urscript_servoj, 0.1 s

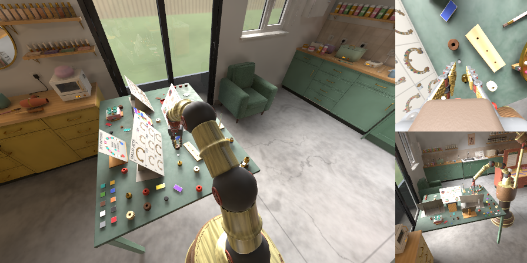R joints -2 33 27 70 0 49 28, 716 18 130, 1 -1 -100, -44 -90 0, 28. Torso joints 277. Base. Camera 54 160 950, 64 -29 -72, -41 -91 0
servoj([-0.0267, 0.5792, 0.4778, 1.2223, -0.0067, 0.8513, 0.4895])
rq_move(201)
set_torso([0.277])
set_base([0.000, 0.000, 0.0000])

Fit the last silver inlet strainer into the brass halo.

servoj([-0.0382, 0.6251, 0.4960, 1.2056, 0.0036, 0.7992, 0.4657])
